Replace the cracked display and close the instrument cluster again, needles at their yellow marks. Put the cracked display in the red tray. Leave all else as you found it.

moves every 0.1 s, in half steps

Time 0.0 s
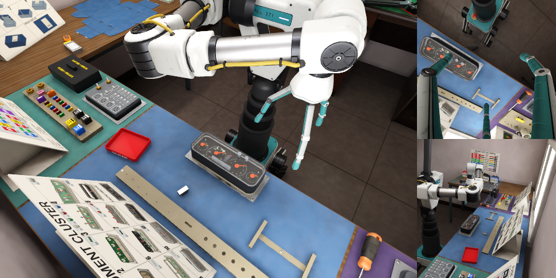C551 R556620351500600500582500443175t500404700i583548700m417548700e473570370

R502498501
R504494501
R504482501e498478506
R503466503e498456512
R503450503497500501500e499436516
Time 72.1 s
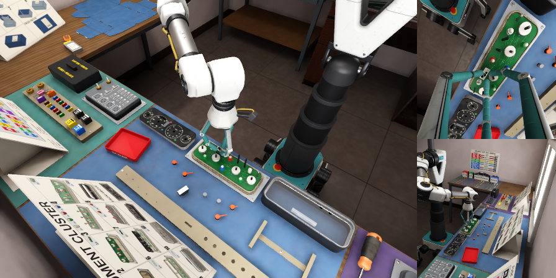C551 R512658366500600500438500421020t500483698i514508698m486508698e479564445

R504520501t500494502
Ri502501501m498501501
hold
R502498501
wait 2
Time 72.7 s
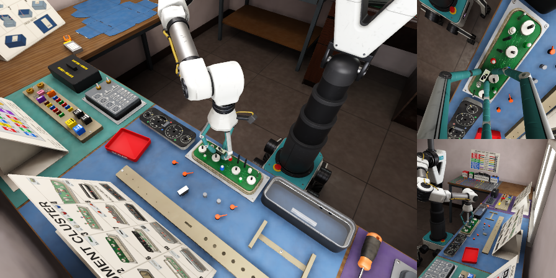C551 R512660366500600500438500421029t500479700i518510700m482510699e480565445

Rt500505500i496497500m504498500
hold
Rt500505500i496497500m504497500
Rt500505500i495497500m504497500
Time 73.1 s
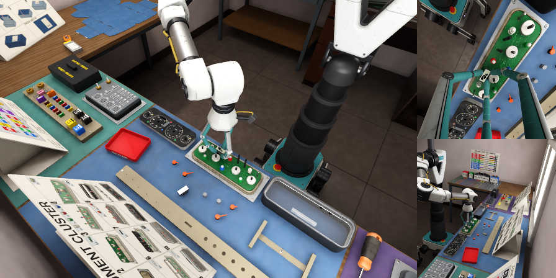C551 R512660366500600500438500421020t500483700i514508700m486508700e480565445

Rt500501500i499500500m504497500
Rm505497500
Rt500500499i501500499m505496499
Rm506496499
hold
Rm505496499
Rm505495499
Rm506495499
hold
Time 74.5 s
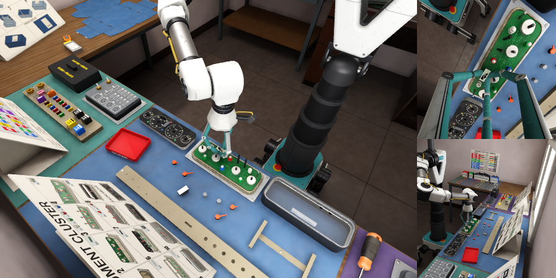C551 R512660366500600500438500421010t500484699i507507697m493506700e480565445

R504488499i496494498
R504470499i497493498m515488493
R492446500m514488493
R467426505500504500500m508487495
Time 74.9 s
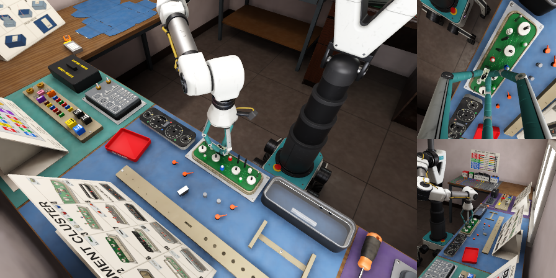C551 R511655366500600500438500421009t500484699i509505697m498506698e479564446

R434430511500508500500i494495498m506487496
R401450516500512500500
R376476521500514500500i495495498m505486496
R364490521500516500500
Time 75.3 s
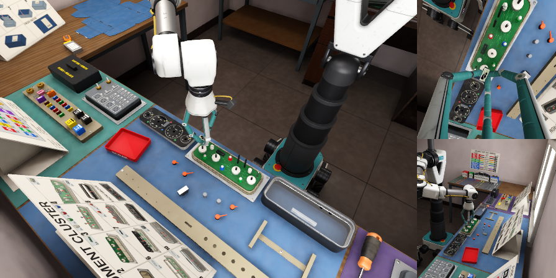C551 R494648368500600500433500426009t500483699i508505697m497505699e478558453

R360496520499518502500
R360496520499520502500i497495498m505486495
R359496522499520502500
R359496522499520502500
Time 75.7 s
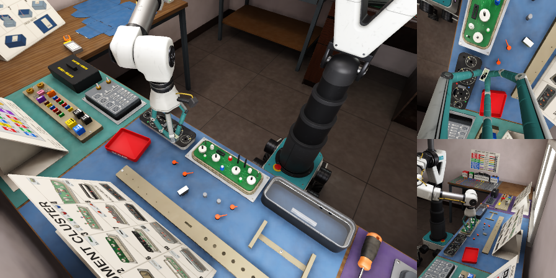C551 R473648371500600500426500433008t500483699i508505697m497505699e478556459

R359498522499518502500t500513496i498495499m504485496e498492499
R361502522499518502500
R364512521499516502500
R370530521499516502500
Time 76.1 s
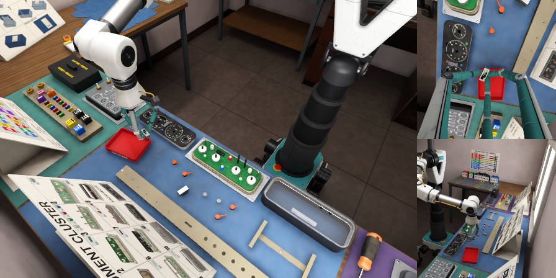C551 R446649376501600500419500442009t500483699i508504697m497505699e478556458

R392552517499512502500
R427574513499510502500
R460576507
R484564504
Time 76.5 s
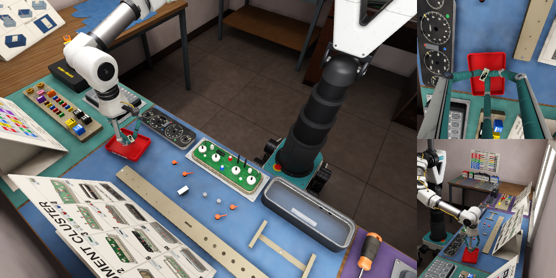C551 R433661378501600500416500446009t500483699i508504697m497505699e479561451

R497540501i499494499m504486496
R501520503
hold
hold
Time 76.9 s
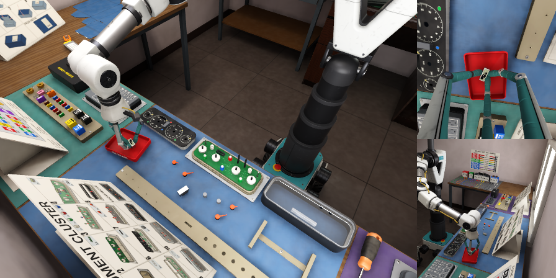C551 R433665378500600500415500447009t500483699i509504698m497505699e479563450

hold
Rt500510497i499495499m504492497
Rt500504499i500498500m501497499
Rt500499500i501500500m499500500
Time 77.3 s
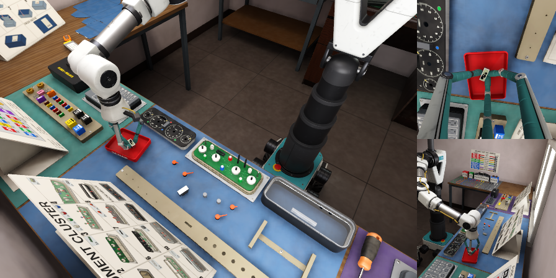C551 R433665378500600500416500447010t500482699i509504698m497506699e479563450

Rt500499500i501501500m498500500
Rt500499500i502501500m498500500
Rt500498500i503501500m497501500
Rt500495500i505503500m493503500
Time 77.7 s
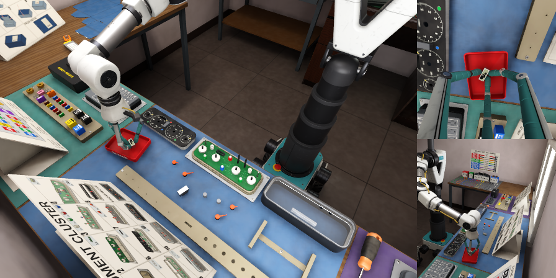C551 R433665378500600500416500447015t500479699i511506698m494507699e479563450

Ri506504501m488505500
Rt500498500
Rt500502500i503502501m493502500
R504492499t500503500i502501501
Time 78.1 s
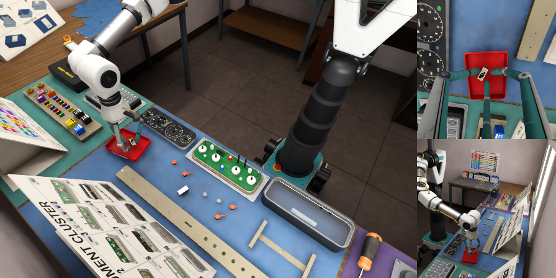C551 R433665378500600500416500447029t500477699i517510699m483511699e479563450

R504468499t500503500
R504444501
R502446501
hold
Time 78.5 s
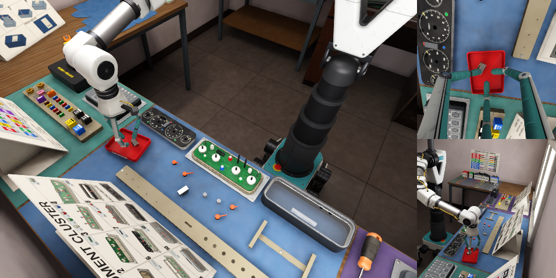C551 R433658378500600499415499447029t500479699i518510699m482511699e479561452

hold
hold
hold
hold
hold
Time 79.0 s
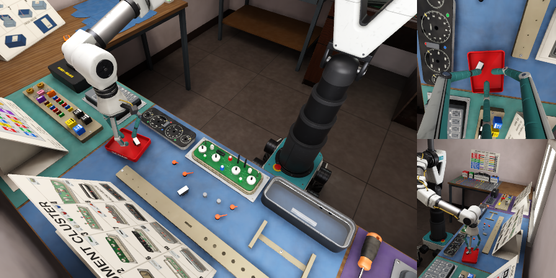C551 R433658378500600500415500447029t500479699i518510699m482511699e478560452

Rt500511500i511507500m489506500
R504496501t500523493
Rt500524491
Rt500524489
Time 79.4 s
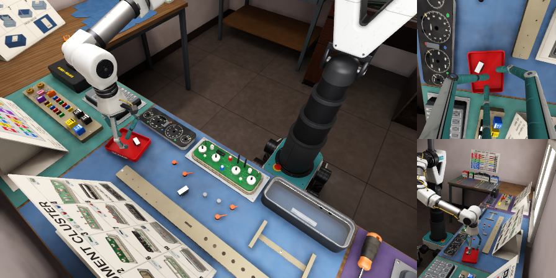C551 R433658378500600500416500447034t500505692i528517699m471517699e478560452

Rt500522487
Rt500521486
Rt500520485
Rt500517487
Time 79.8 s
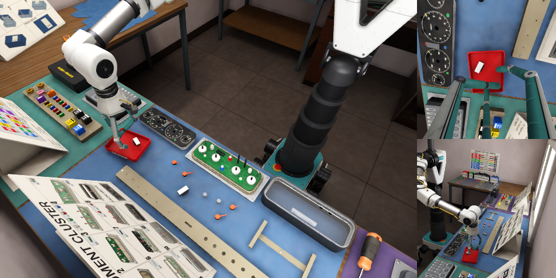C551 R433658378500600500416500447054t500534673i529517699m471517699e478560452

Rt500515489
Rt500509493
hold
hold
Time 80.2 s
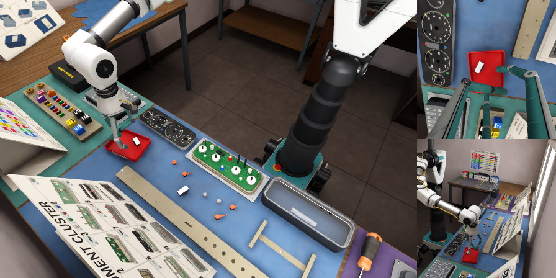C551 R433658378500600500416500447062t500545664i529517699m471517699e478560452

R516488488500522500500
R530482478500546500500
R542480465500572500500
R549484463500590500500
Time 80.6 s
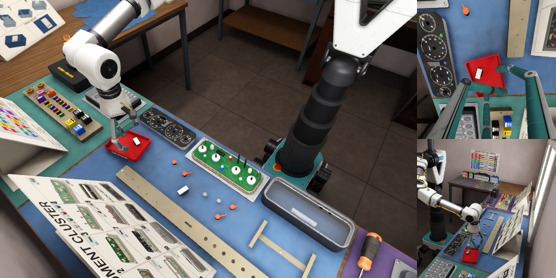C551 R437656374500600500404500472062t500545664i529517699m471517699e478560451

R550490461500598500500
R547494464500602500500
R544496465499604502500
R544496467501604503500e501500482
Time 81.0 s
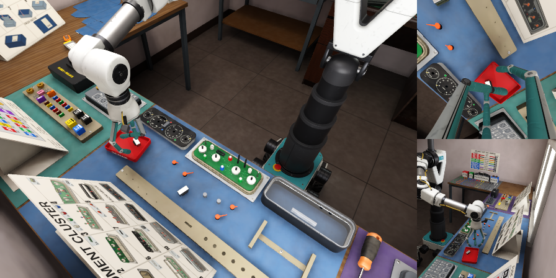C551 R445655368499600500405499530062t500545664i529517699m471517699e478560449

R541496469501604503500
R539496470501604503500
R536496471503604503500
R536496471503604503500
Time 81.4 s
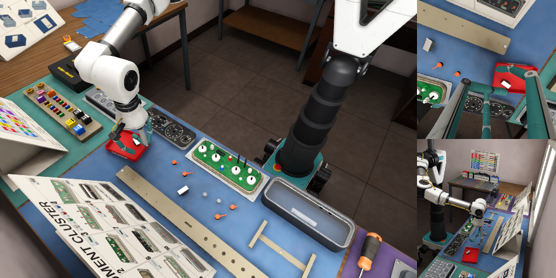C551 R450655363498600502433498574062t500545664i529517699m471517699e478560445

R536496471505602504500
R534498471507602504500
R534498471510604503500
R532498470510604501500
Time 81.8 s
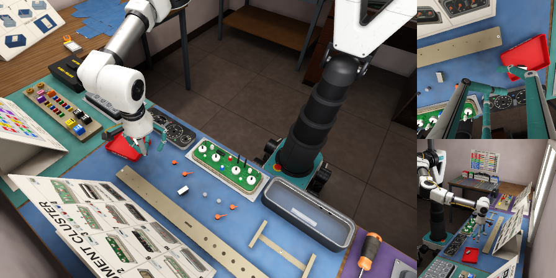C551 R456655358500600507494493600062t500545664i529517699m471517699e479562438

R532496472511604499500
R532496472513602498500
R532496472514604494500
R530498471515604492500
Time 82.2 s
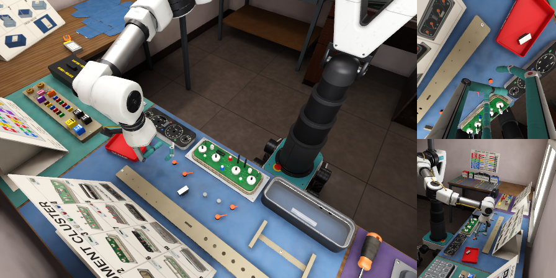C551 R462655353508599513552485584062t500545664i529517699m471517699e481564429

R529500473516604488500
R529500473515602484500
R530500476513602479500
R530502478511602476500
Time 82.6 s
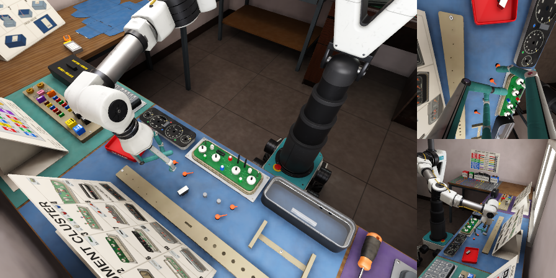C551 R467655349526596511588472539062t500545664i529517699m471517699e484567422

R530502478508602473500
R532504478503602470500
R534508479498602466500
R538512480492602464500
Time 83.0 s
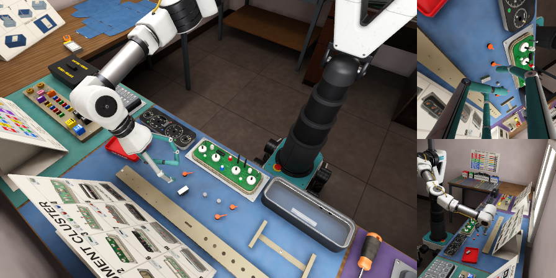C551 R474656343544589491588455484062t500545664i529517699m471517699e485573425

R540518479486602462500
R541526481481602461500
R538538486478592464500e520560625
R530544492475578471500e526556613
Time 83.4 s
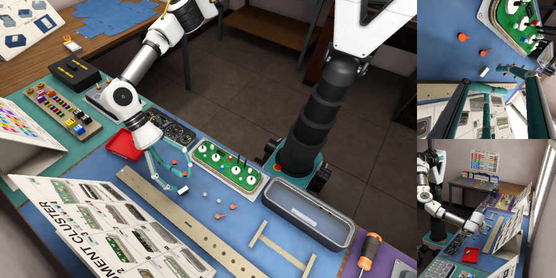C551 R480661338547576456556436448062t500545664i529517699m471517699e486583445

R518534495483550482500
R511518499490526491500
hold
R504500499
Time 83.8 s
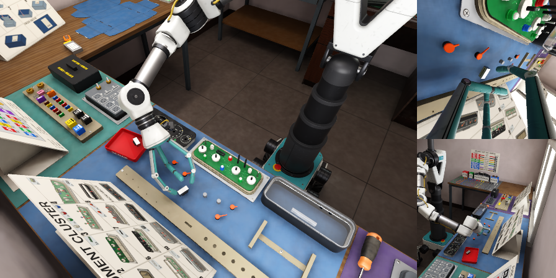C551 R481664337543571444543429444062t500545664i529517699m471517699e489588454

hold
hold
R500514500
R497528501
R497534501
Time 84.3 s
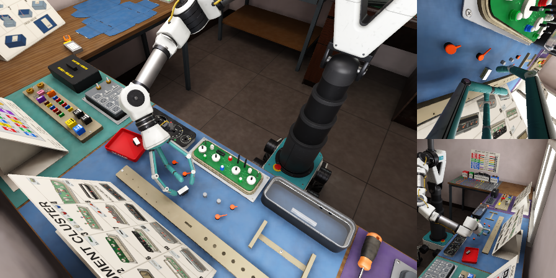C551 R481666337543571444543429444062t500545664i529517699m471517699e490589453

R499528502
R499516502
R502506501
hold
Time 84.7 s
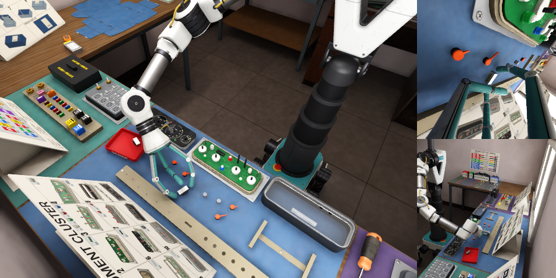C551 R480670337543571444543429444062t500545664i529517699m471517699e491590452

hold
hold
Ri497498501m503498501
hold
Ri497498501m503498501
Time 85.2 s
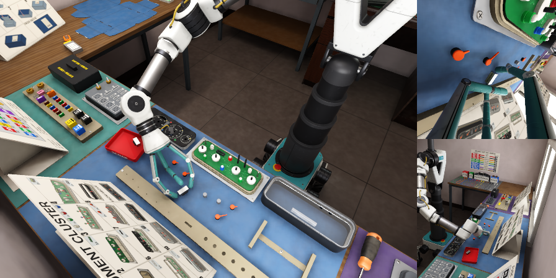C551 R480670337543571444543429444059t500545664i526516700m473516700e491591452

Ri496497500m504498501
Ri495497500m504497500
Ri495497500m505497500
Ri495497500m505497500
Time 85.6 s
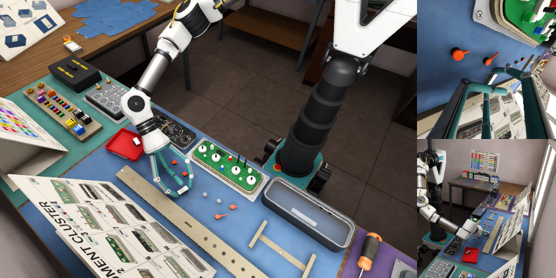C551 R480670337543571444543429444052t500545664i522513701m478513701e491590452

Ri495497499m505497499
Ri495497499m505497499
Rm505498499
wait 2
R502486501501498503500
R503470497505492506500
R507448485517472518500
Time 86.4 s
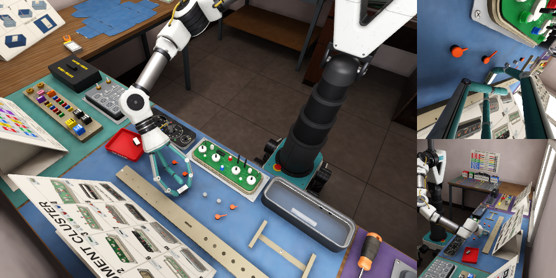C551 R480668337543572446546431444050t500545664i522511701m478511701e490589452

R508432473530448532500
R513430458540428548500
R515438450542420559500
R518450447538416568500
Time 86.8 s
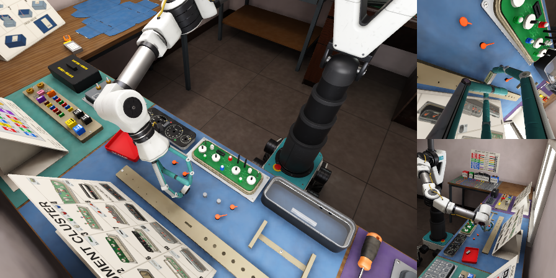C551 R482659332536591480581459458050t500545664i522511701m478511701e485578433

R519462445528416573500
R523474446518414577500
R527482448509414578500
R528490450499414577500
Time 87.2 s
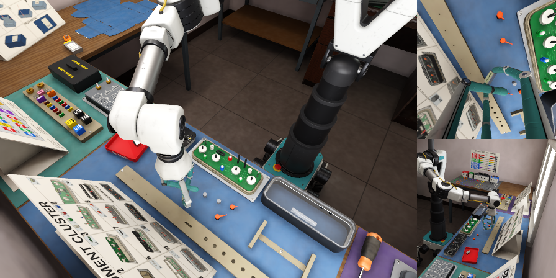C551 R483656324497600499600503503050t500545664i522511701m478511701e486566414

R527494452489414576500
R526500456480414573500
R526504456471414568500
R525508453462416564500
